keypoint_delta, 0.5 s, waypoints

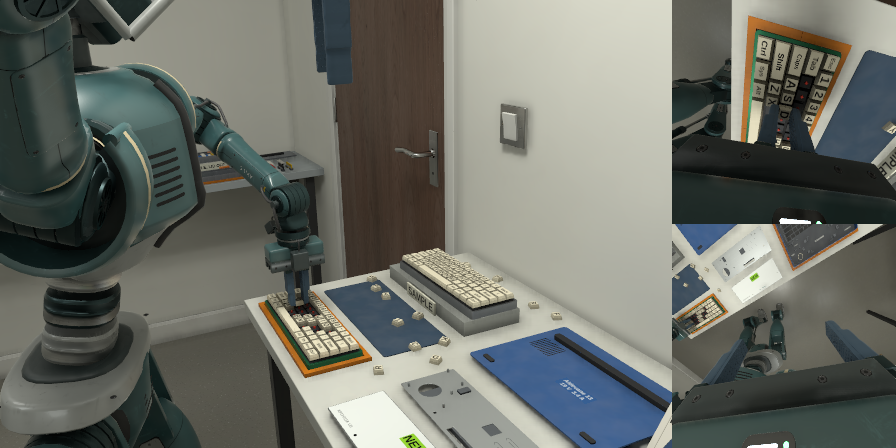R -6 48 600, 0 100 0, 10 0 -99, 110. L -111 553 1182, 0 100 0, 93 0 36, 17. Base. Camera 599, -2 32 95, 100 6 0

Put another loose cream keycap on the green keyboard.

R500500500 L500503500514501505486500494 B500500500
